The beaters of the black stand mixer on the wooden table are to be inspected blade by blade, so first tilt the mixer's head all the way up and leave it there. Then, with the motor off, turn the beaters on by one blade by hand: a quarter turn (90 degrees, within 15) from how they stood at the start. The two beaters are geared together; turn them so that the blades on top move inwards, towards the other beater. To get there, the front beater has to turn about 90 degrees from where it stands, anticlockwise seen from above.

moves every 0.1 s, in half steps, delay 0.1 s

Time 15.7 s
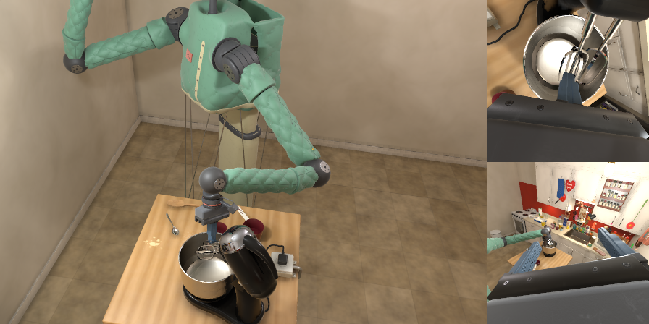C540 R378614630537507407415462463110e316724704 L493763466502591460426474438000e594753552

L504438533498504502500e538418475
L504422543496506503540e530440484
L508408549493508505540e515474496
L509410552493508505540e508494503
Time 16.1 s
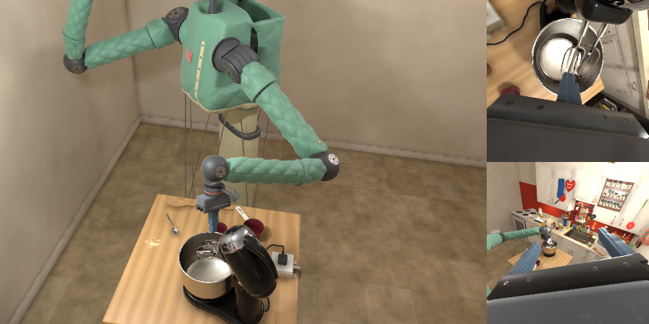C540 R379614630537507407415462463110e316724704 L494750473500590457424472441006e601743551

L510422546493508505540e518470500
L509440538496506503540e522466499
L507466523498504502523e512480498
Le501490494
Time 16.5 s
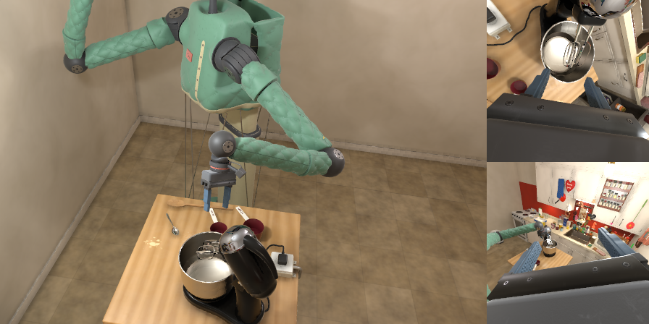C540 R378614631537507407415462463110e316724704 L496736481494588454422467447080e605739553

hold
hold
hold
hold
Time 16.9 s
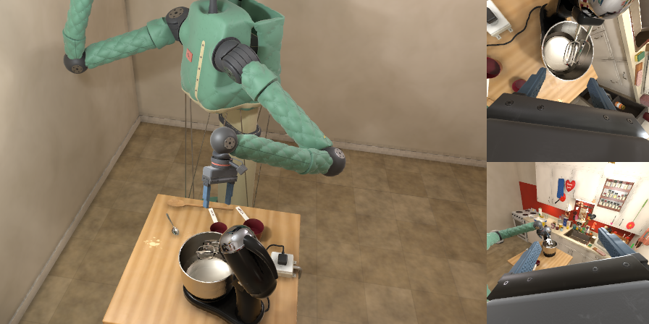C540 R378614630537507408415462463110e316724704 L496736481494589454422467447080e605739553

hold
hold
L501496504
hold
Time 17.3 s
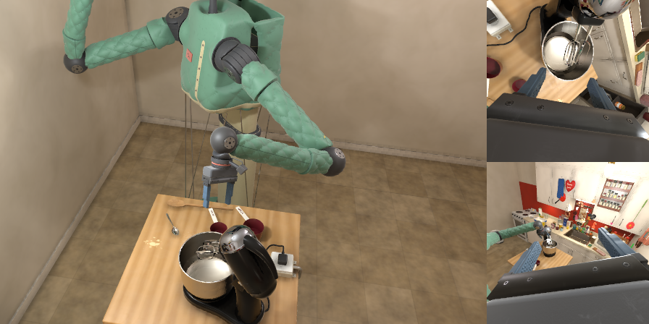C540 R379614631537507407415462463110e316724704 L496735481494588454422467447080e605739553

hold
hold
hold
hold
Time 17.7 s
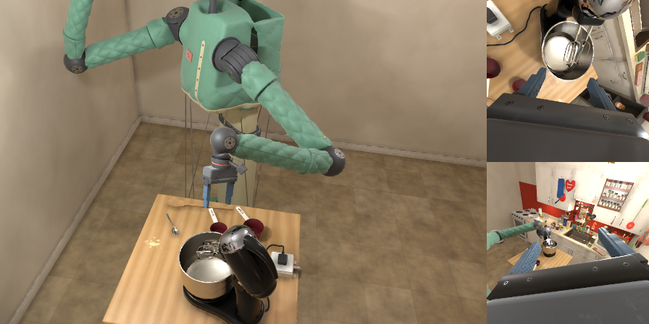C540 R378614630537507407415462463110e316724704 L496735481494589454422467447080e605739553

hold
hold
hold
hold
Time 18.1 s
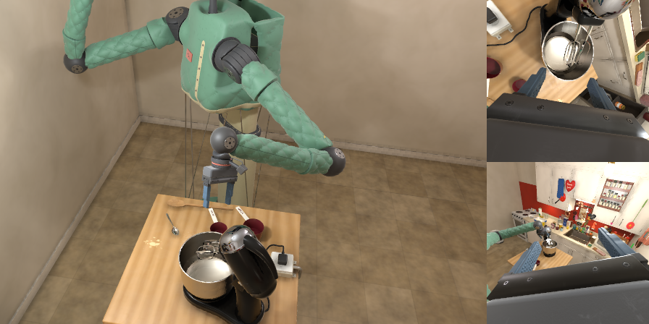C540 R378614630537507407415462463110e316724704 L496735481494588454422467447080e605739553

done
